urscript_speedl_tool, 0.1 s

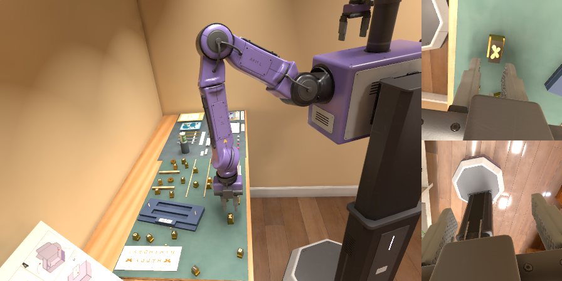R 580 230 1165, 0 100 0, 96 0 27, 94. L -5 658 663, 0 100 0, -100 0 9, 28. Base. Camera 729, -6 50 86, 99 11 0

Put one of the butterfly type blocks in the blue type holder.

speedl(in_tool([0.000, 0.000, 0.000, 0.00, 0.00, 0.00]), a=5) # right
rq_move(0) # right
speedl(in_tool([0.014, -0.005, -0.002, 0.00, 0.00, 0.00]), a=5) # left
rq_move(178) # left
set_base([0.000, 0.000, 0.00])
